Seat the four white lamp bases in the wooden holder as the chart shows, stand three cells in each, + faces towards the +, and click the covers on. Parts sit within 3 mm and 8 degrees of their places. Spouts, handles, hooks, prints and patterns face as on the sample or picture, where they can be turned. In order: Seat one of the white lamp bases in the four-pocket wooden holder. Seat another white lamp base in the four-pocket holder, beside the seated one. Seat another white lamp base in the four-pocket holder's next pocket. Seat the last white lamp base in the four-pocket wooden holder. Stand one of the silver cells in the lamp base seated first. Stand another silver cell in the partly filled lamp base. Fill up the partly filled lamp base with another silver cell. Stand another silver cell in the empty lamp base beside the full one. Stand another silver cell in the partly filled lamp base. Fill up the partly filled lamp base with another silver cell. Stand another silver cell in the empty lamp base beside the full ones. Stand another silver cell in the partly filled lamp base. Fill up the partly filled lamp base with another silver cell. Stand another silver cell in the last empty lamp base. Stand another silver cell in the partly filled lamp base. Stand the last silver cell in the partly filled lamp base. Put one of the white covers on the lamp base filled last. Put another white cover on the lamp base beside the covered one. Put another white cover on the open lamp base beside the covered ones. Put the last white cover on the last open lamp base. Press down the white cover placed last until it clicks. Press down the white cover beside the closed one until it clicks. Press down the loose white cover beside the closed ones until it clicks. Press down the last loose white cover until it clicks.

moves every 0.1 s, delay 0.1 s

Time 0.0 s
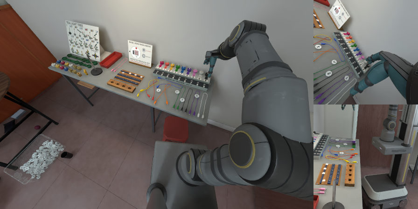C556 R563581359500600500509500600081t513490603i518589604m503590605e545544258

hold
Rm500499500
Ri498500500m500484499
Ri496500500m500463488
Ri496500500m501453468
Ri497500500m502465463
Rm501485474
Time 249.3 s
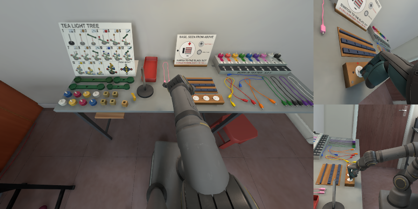C556 R540613337509600505577490563000t518536568i515537604m505537563e520552239

R500499504
R500502503i500502501
R500504502
R500506501
R501507501
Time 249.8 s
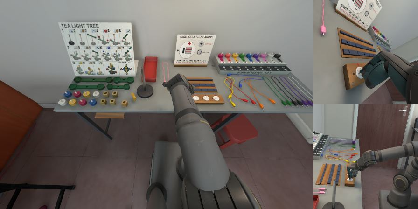C556 R540613338509600505577490563000t518537568i515539604m505537563e520552240

R501509501
R500511500
R500512500i499503501
R500512500
Ri499504501
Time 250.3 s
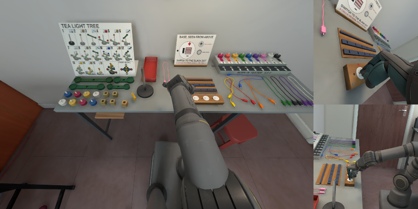C556 R540614338509599506577490563000t518537568i515538604m505537563e520552241

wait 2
Ri499506502
hold
Ri498507502
Ri498508502
Ri498509503
R501509500i498508502
R501503500
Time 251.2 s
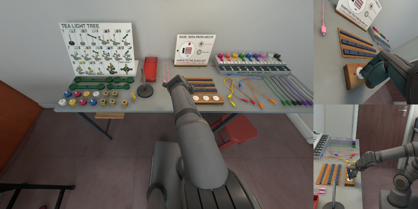C556 R540614339509599506577489563000t518536568i515538604m505537563e520552241

R503495501498499500500
R508485504499494500500i499507502
R515476507499489500500i498508502
R521470511500483501500i500502501
R526470513500480501500i500499500
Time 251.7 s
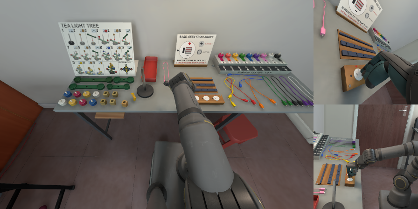C556 R542610339508600505574490567000t518537568i514542605m505537563e521552240

R529471515500478501500
R530472515501477500500
R530473516501476500500
R528475515501478500500
R523478512501482500500
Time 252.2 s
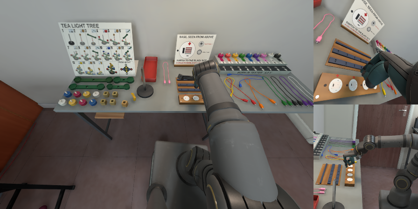C556 R552599344505600507551491585000t518537568i514541605m505537563e529550239

R518484509500487500500
R511491505500492500500
hold
hold
hold
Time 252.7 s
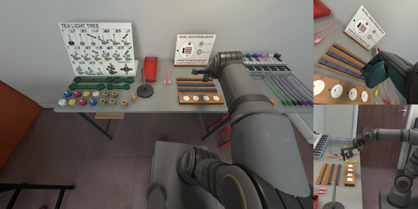C556 R559593347503600508536491593000t518537568i514541605m505537563e535548241

R500500501
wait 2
Rt499500509i499509502m500500505
Rt498490528i500525504m499506522
Rt496468535i502540501m498528538
Rt496458525i503538498m498547535
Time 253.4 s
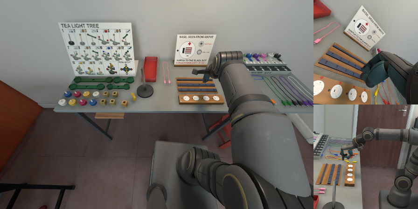C556 R559593348504600508535491593001t517533587i514555608m505538578e535548242

Rt497465510i504524497m500542519
Rt499481500i502513497
Rt500491499i501507498m501513500
Rt500495499
Rm500504499
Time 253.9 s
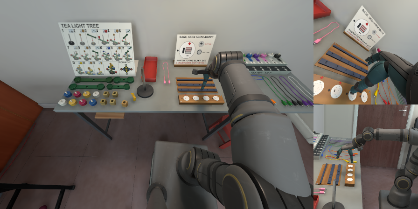C556 R559593348504600508535491593081t513491604i517588605m504587606e535548242

hold
hold
hold
hold
hold
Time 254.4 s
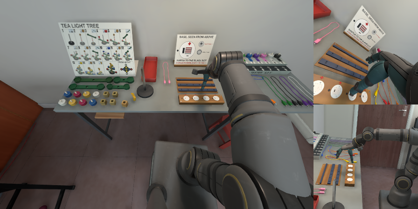C556 R559593348504600508535491593081t513490603i518589604m504589605e535548242

hold
hold
hold
hold
hold
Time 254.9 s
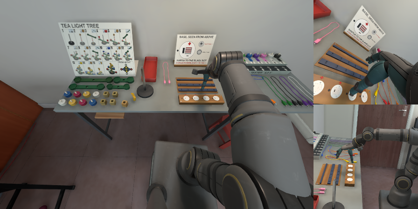C556 R559593348504600508535491593081t513490603i518589604m504589605e535548242

done
